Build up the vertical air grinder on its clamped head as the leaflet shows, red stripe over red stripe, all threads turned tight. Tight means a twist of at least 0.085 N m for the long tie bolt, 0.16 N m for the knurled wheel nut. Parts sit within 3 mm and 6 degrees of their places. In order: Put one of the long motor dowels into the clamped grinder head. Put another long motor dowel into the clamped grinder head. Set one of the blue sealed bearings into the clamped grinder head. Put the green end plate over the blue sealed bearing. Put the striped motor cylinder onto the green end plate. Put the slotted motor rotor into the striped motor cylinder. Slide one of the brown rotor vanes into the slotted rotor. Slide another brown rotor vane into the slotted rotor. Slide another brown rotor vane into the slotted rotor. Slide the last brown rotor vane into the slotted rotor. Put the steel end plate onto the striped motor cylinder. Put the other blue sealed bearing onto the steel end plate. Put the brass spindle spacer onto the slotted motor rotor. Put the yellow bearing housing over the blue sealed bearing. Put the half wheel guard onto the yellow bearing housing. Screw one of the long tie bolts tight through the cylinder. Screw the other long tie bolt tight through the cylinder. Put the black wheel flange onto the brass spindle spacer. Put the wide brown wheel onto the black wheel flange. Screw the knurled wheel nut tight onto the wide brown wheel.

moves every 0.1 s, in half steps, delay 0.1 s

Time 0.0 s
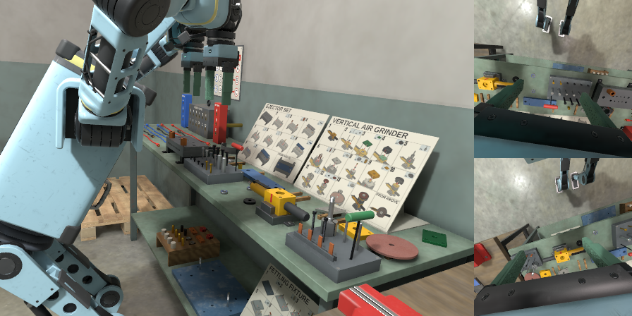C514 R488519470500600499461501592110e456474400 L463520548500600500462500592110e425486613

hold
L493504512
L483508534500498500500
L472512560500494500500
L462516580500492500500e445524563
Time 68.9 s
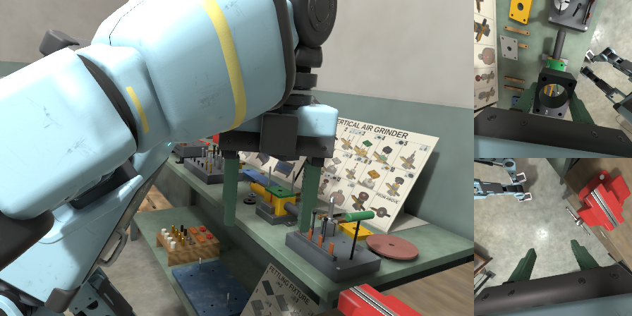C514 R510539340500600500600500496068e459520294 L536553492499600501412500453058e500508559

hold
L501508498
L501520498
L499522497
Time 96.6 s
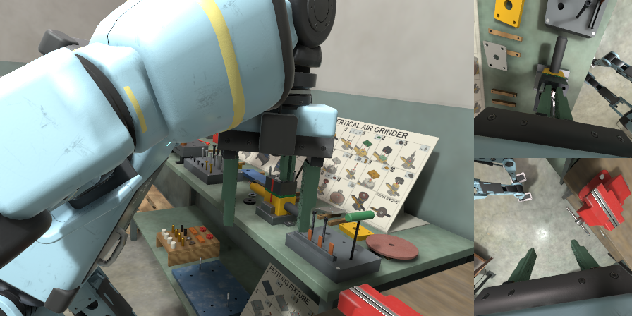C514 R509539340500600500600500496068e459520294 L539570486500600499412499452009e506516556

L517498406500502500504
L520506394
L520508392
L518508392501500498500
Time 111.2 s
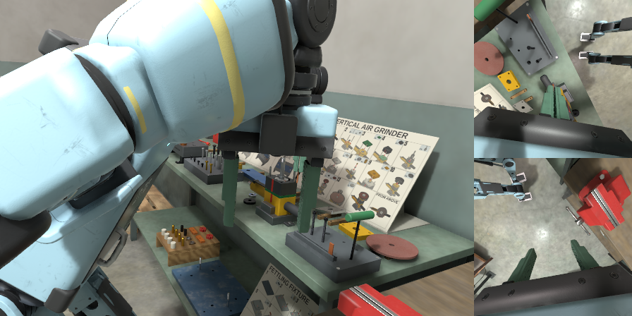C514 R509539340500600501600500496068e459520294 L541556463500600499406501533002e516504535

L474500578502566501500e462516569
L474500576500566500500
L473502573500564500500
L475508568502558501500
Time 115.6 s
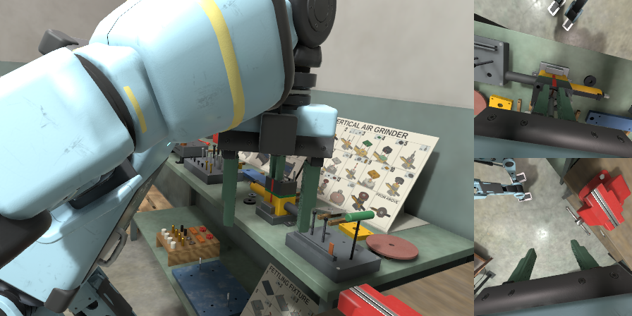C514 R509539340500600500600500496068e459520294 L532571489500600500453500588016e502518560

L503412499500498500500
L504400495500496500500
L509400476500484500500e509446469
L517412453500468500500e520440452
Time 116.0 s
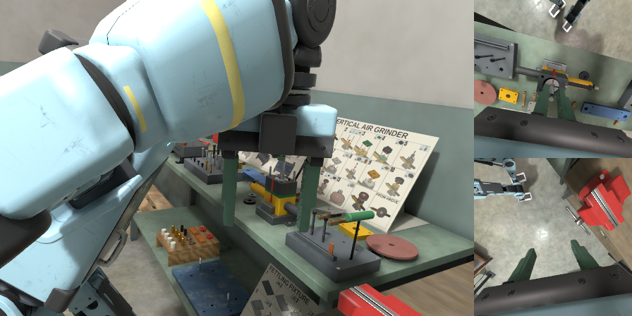C514 R509539340500600500600500496068e459520294 L532553489500600500452500588016e501511559

L527440427500450500500e536448430
L534470408499436502500e544456416
L538490401500430500500e542460409
L537500399500430500500e539468406
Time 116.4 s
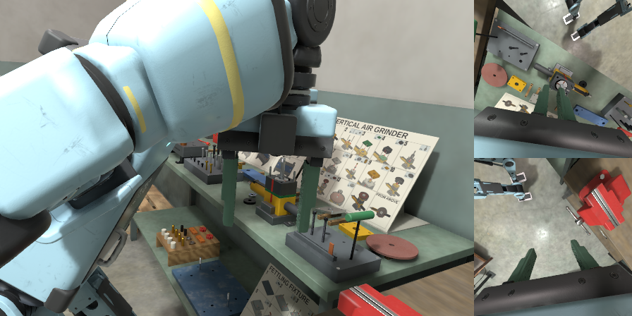C514 R509539340500600500600500496068e459520294 L537540474499600499425500566016e508500544

L537502399500430500500e534474402
L537502399500430500500e528478400
L537504399501430498500e523484398
L537508399501430498500e517490395
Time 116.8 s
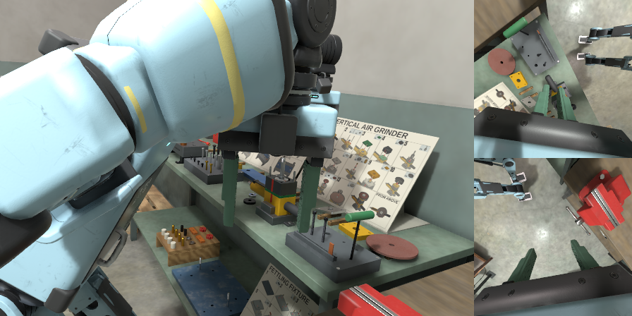C514 R509539340500600500600500496068e459520294 L545539452499600500402499519016e515493523

L537524405498432499500e516502399
L535544411498436499500e515514407
L526572429500450500500
L519592449501464498500
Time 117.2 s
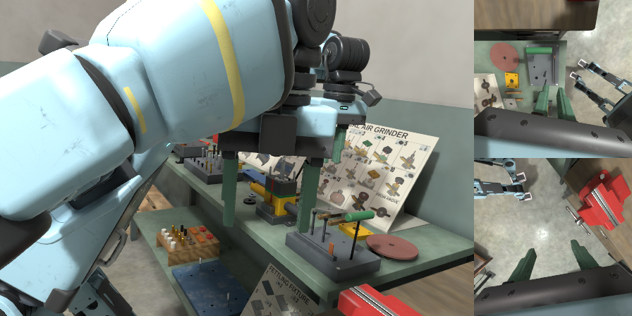C514 R509539340500600500600500496068e459520294 L553544431499600500405499469016e519493501

L511600474499480497500
L505592491498492499500
L501572498
L500548500
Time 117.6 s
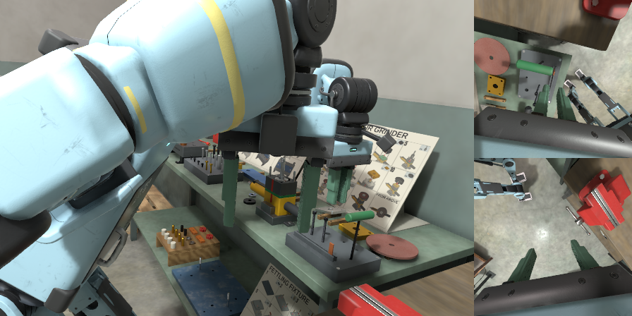C514 R509539340500600500600500496068e459520294 L555564424499600500412499453016e523502494

L498524499
hold
hold
hold
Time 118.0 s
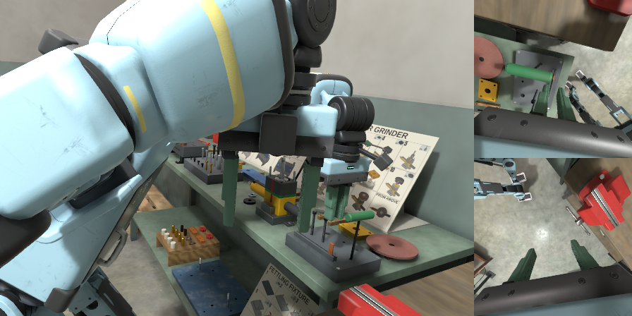C514 R509539340500600501600500496068e459520294 L555571424499600500412499453016e524505494

L500520500
L498540499
L497554501e504516499
L497554501501502498500
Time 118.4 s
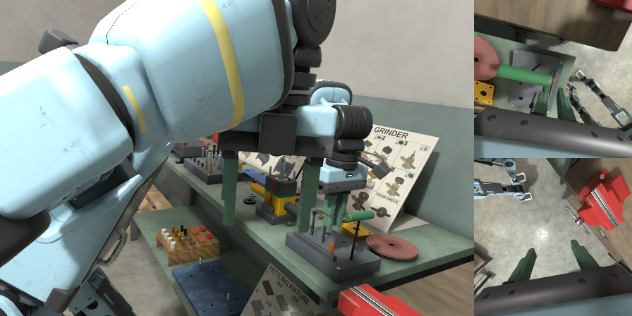C514 R509539340500600501600500496068e459520294 L555576424499600500412499453016e525507494

L498546499
L498534499
L500518500
hold
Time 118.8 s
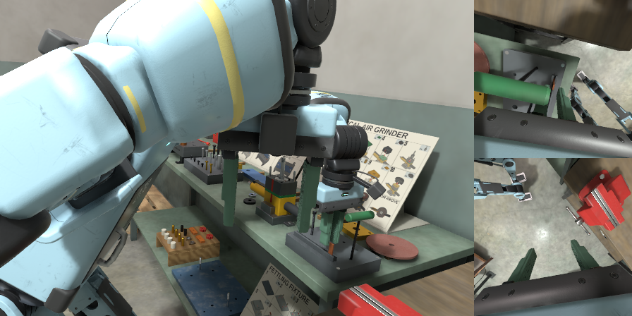C514 R509539340500600501600500496068e459520294 L555585424500600500411500453016e526511493

hold
L501500498
L501500496500500500484
hold
hold
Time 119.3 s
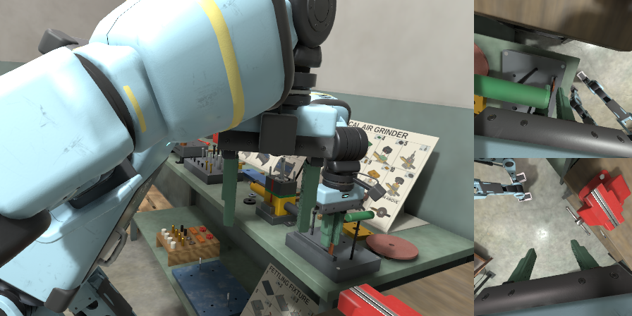C514 R509539340500600500600500496068e459520294 L555585423500600500411500454007e526511493

hold
hold
hold
L502478501
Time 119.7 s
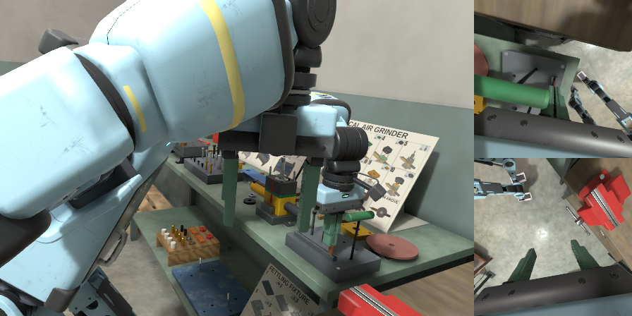C514 R509539340500600500600500496068e459520294 L555585423500600500411500453002e526511493

L502454501
L500428500
L500412500
L500398500
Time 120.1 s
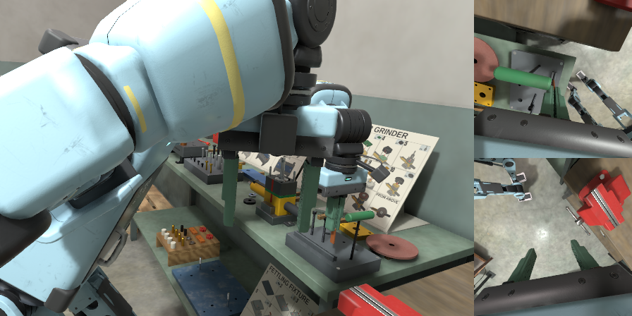C514 R509539340500600500600500496068e459520294 L555574423500600500412500453002e525507493

L500394500
L502394501
L500394500e477454487
L498394506
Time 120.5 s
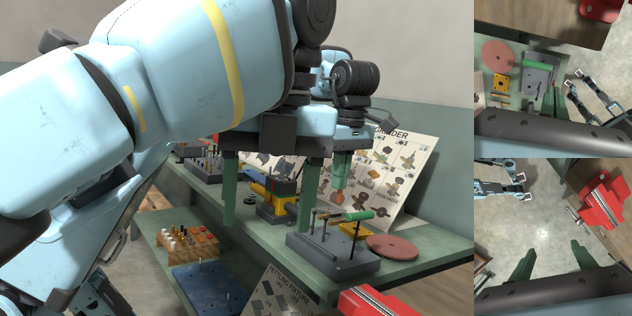C514 R509539340500600500600500496068e459520294 L555551424500600500411500453002e521498493

L496396516
L491406537500498500500
L483418558
L477442579
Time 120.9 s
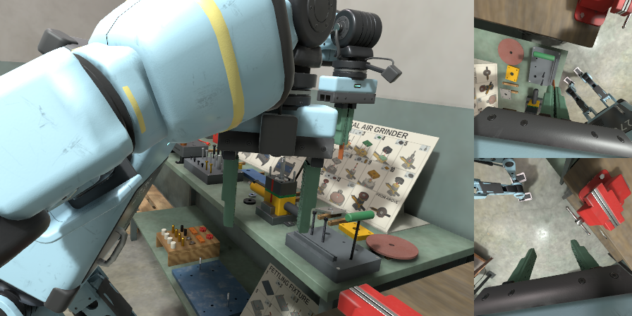C514 R509540339500600501600500496068e459520294 L553529429500600500412500453002e516489494

L472466594
L469486602e476484602
L469496602
L469500602
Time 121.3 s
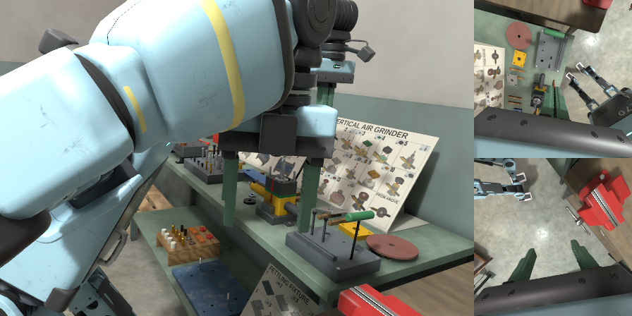C514 R509540340500600501600501496068e459520294 L547523449501600500412500453002e511484513

L469500603
L469500603
L469502602e457514589
L470514600
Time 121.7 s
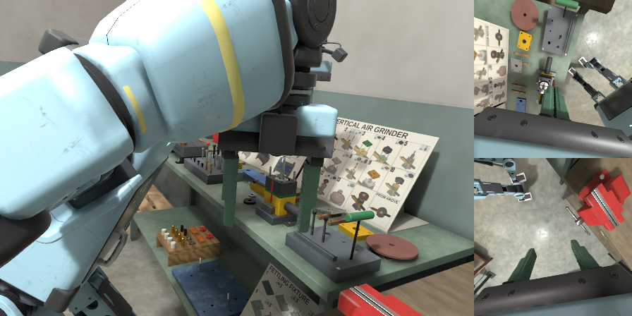C514 R509539340500600501600500496068e459520294 L541523472500600499412500453002e505486535

L469528595e467546586
L474552582e476560578
L480574565501498503500e476558566
L487590542e482552549
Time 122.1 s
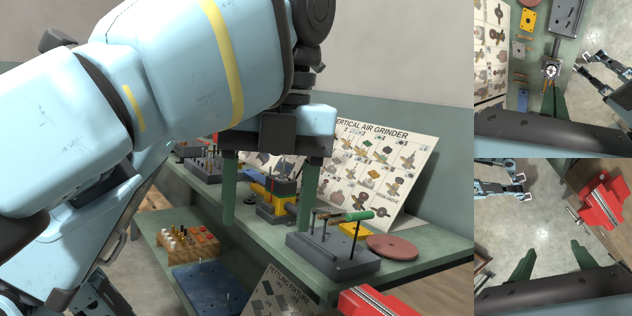C514 R509539340500600501600500496068e459520294 L535531491500600500412500453002e497494554

L492600521500500500500e492548533
L497598508e499540521
L499588502
L500566500
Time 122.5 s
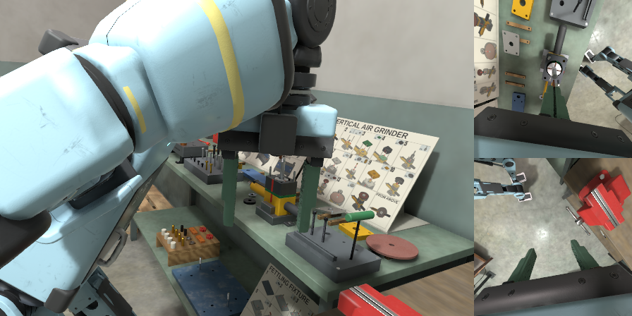C514 R509539340500600501600500496068e459520294 L534552496500600500412500452002e494505562

L501544498
L501520498
hold
hold
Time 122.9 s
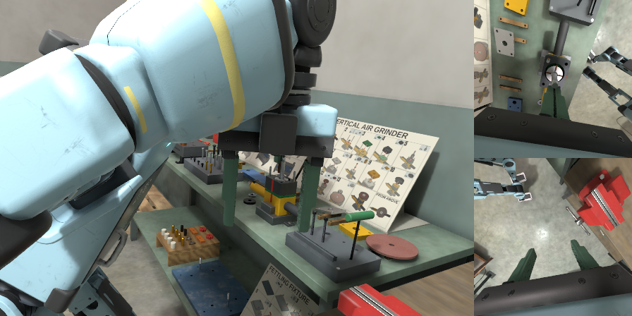C514 R509539340500600501600500496068e459520294 L534560495500600500412500452002e495509563

L499508502
L501516503500502500500
L501514503
hold
hold
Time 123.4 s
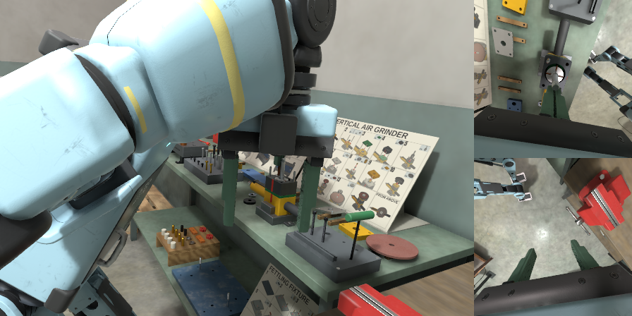C514 R509539340500600500600500496068e459520294 L534562496500600500412500453002e495510563

hold
L500502500
L500504500
L500508500
L500508500
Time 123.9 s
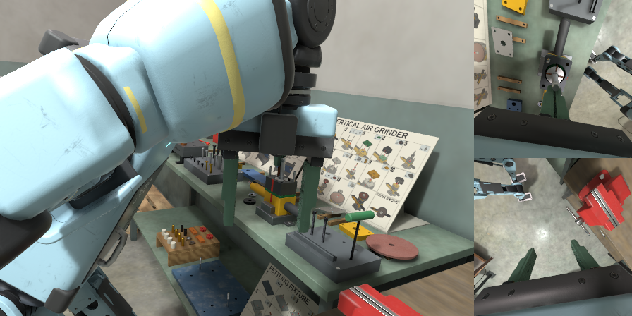C514 R509539340500600500600500496068e459520294 L534563496500600500412500453002e495511563

L500508500
hold
hold
hold
